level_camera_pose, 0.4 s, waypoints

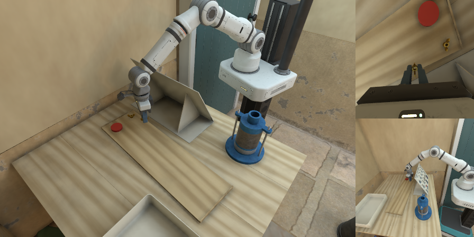R -155 706 774, -1 100 -1, -35 1 94, 15. Base. Camera 778, 0 67 74, 100 0 0
R461677444499600499465501594015 B500500500

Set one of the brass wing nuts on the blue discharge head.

R486654426500600499450501587000
